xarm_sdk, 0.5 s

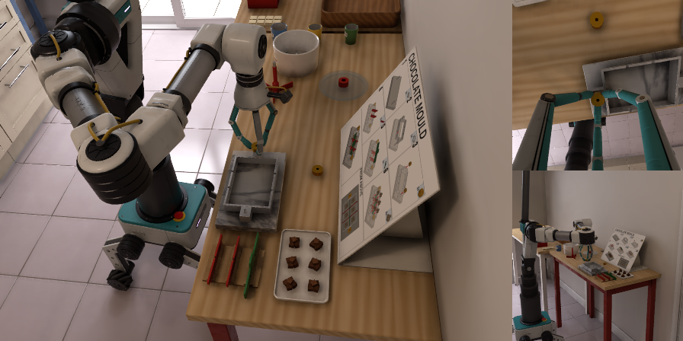R 452 -134 63, 0 0 -100, -54 -84 0, 21, tips 0 -17 198, 14 8 199, -16 9 199. Base. Camera 723 -892 847, -24 63 -74, 96 26 -8
arm.set_servo_cartesian([451.6, -133.7, 62.6, 180.0, 0.2, -32.8])
arm.set_gripper_position(104)
arm.move_thumb(0.0, -16.7, 198.3)
arm.move_index(14.2, 8.4, 199.0)
arm.move_middle(-15.6, 9.1, 199.0)
base.move(0.0, 0.0, 0.0)

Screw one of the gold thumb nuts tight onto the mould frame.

arm.set_servo_cartesian([451.9, -134.3, 59.0, 180.0, 0.2, -32.9])
arm.set_gripper_position(31)
arm.move_thumb(0.0, -5.3, 194.5)
arm.move_index(-2.4, 0.7, 192.9)
arm.move_middle(1.4, -0.9, 192.8)
base.move(0.0, 0.1, 0.0)
